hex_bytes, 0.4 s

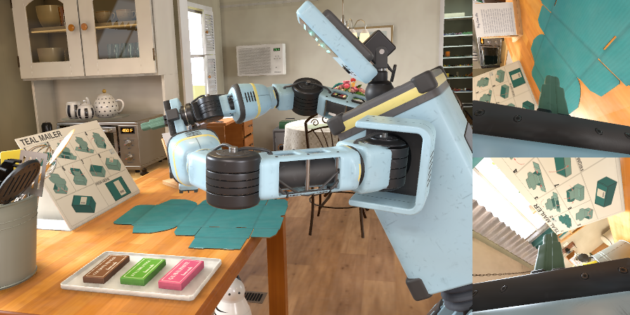R -289 189 1545, -98 21 0, 19 89 -42, 0. L -150 321 1320, -14 59 80, 7 81 -58, 0. Base. Camera 1365, -1 19 98, 100 5 0

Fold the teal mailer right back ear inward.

BBFC3175947ED1EEF8FFB88B8D0AFD2489CCA59FFB800800800
